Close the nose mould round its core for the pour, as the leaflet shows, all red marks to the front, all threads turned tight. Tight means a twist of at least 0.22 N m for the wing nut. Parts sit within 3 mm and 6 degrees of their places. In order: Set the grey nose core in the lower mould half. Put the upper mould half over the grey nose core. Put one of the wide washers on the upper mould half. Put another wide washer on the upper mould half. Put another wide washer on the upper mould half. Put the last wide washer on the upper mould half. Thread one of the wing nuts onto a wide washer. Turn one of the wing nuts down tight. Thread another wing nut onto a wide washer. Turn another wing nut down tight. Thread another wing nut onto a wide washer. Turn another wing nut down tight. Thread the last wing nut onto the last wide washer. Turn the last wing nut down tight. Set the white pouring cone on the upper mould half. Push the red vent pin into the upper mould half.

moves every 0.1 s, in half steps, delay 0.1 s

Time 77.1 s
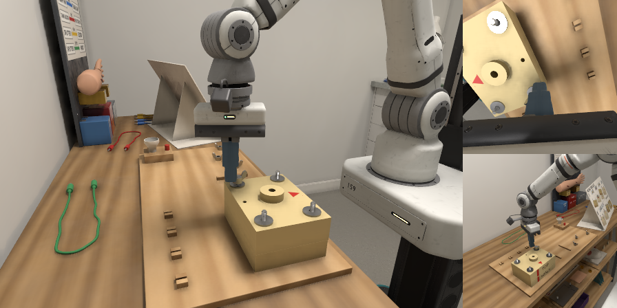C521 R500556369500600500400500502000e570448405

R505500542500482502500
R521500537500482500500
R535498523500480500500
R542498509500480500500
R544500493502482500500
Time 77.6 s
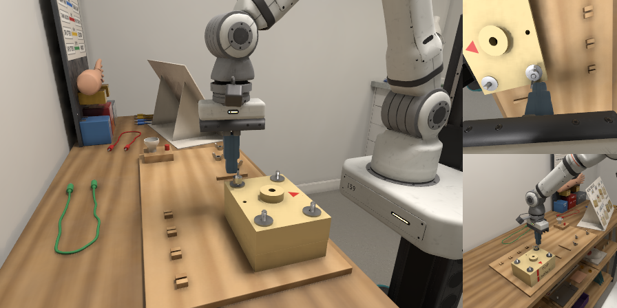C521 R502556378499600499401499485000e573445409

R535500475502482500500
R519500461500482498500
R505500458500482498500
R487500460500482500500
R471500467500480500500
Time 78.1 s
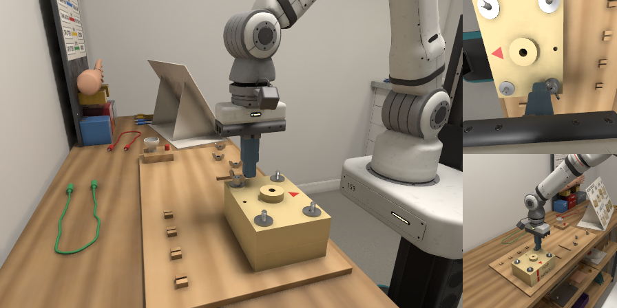C521 R509556372500600500405500468000e577444407

R462500485498482498500
R456500499498482500500
R463500517498482500500
R473500531500482500500
R487500540500482502500
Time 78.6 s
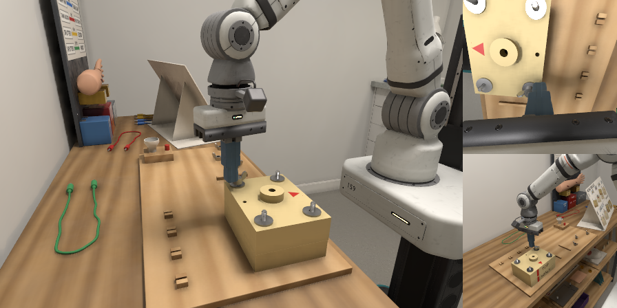C521 R500556369500600500412500452000e570448405

R503500544500482502500
R523498535500482500500
R535500525500480500500
R542500511502480500500
R544498493502482500500
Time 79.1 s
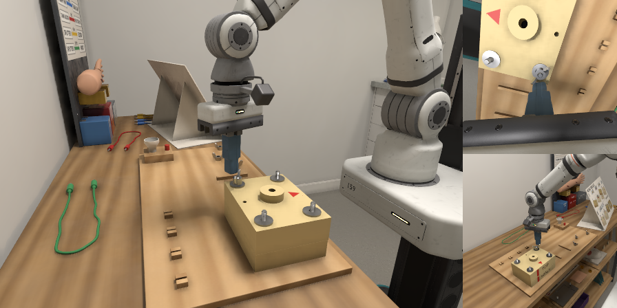C521 R502556378499600499422499438000e573445409

R533500473500482498500
R521500463500482498500
R505500458500482500500
R489500458500482500500
R471500469500482498500
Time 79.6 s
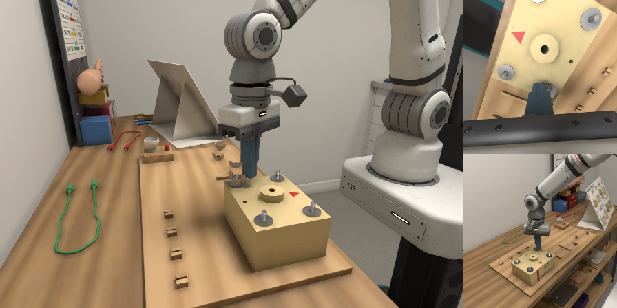C521 R509556372499600500433500425000e577444407

R461500481498480500500
R460500501498480500500
R467498517500484500500
R478490515500490500500
R494482508500496500528
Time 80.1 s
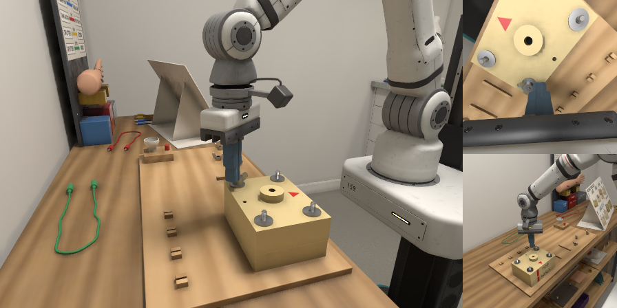C521 R500556369500600500447500415000e570447405

R516480513
R529486521
R521492517
hold
hold
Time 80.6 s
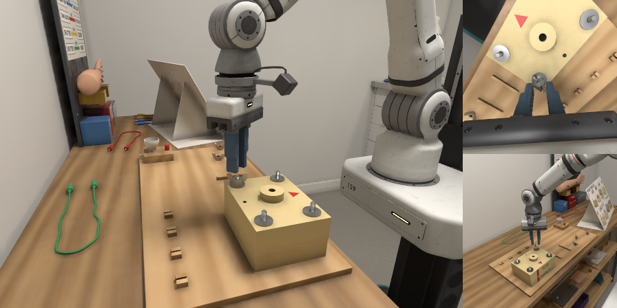C521 R503552373500600500449500414024e575445408

R502500500
hold
hold
hold
R500514500500502500500
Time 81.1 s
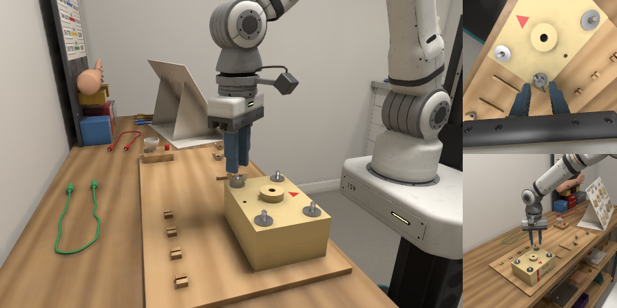C521 R503552373500600500449500414028e575445408

R500528500500504500500
R500532500
R500526500
R500514500
R500504500
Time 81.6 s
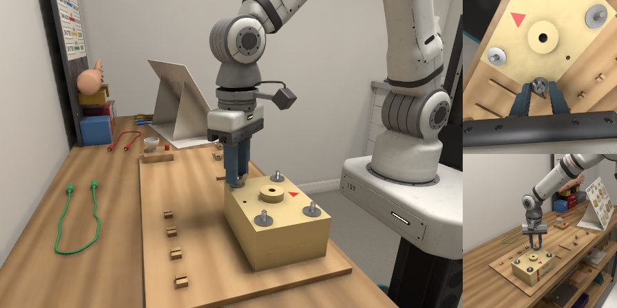C521 R503558373500600500447500415028e572446406

R500500500
R500500500500500500472
R500500500
hold
hold
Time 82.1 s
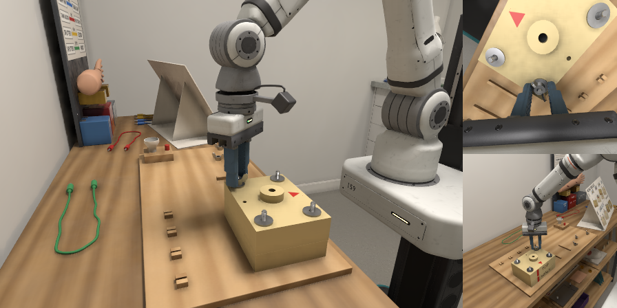C521 R503559373500600500447500415020e572447406

hold
hold
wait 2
R500500500500542500500
R500500500500584502500
R500500500500598502500
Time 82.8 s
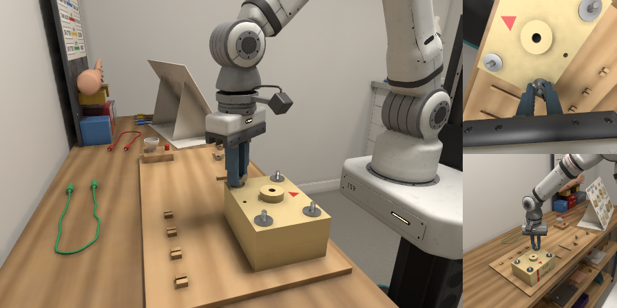C521 R503559373500600500431500428015e572447406

R500500500500598500500
R500500500500600500500
R500500500500596500500
R500500500500576500500
R500500500500550500500
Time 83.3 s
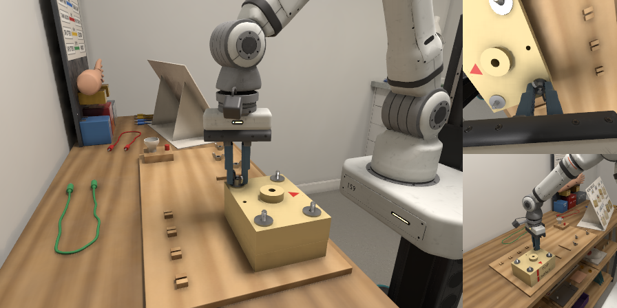C521 R503559373500600500400500508015e572447406

R500500500500526500500
hold
hold
R500500500500504500513
hold
hold
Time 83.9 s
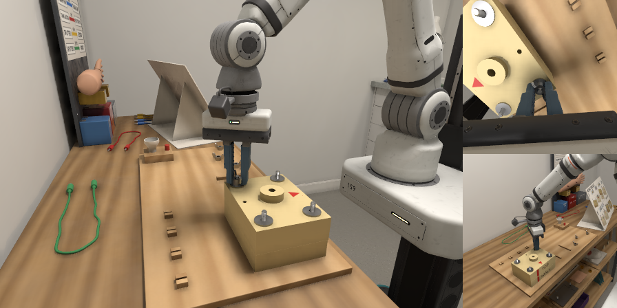C521 R503559373500600500403500523015e572446406

hold
hold
hold
R500494500
R500474500
R500454504500496500500
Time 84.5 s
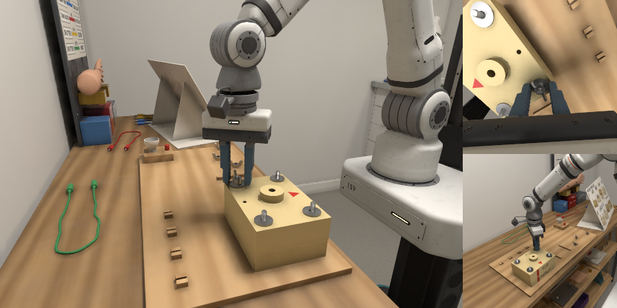C521 R503559373500600500403500524028e572446406

R501456518500484500500
R499470534500470500500
R500488558500450500500
R501498580500430500500
R503510594500418500500
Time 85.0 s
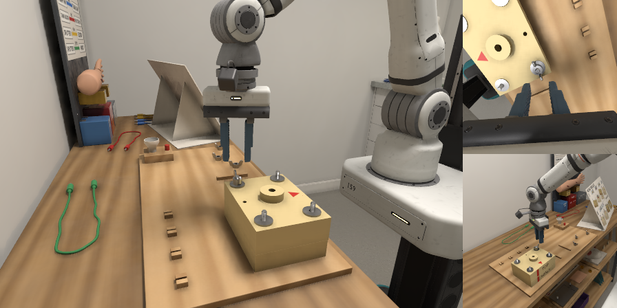C521 R503550380500600500400500502028e577444411

R501520600500412500500
R501528600500410500500
R501534600500410500500
R503536600502410500500
R501538600502410500500
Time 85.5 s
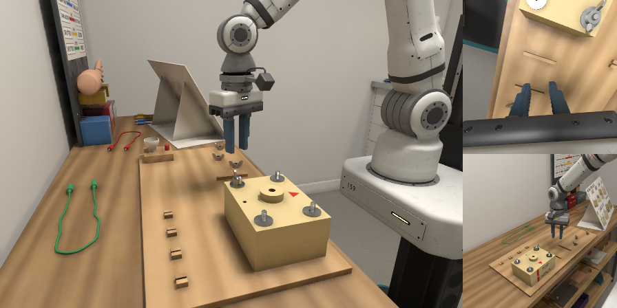C521 R504556407500600499429499429028e578442419

R501536598500412500500
R501534594500416500500
R502528578502430500500
R500522558502448500500
R499512530502470502500
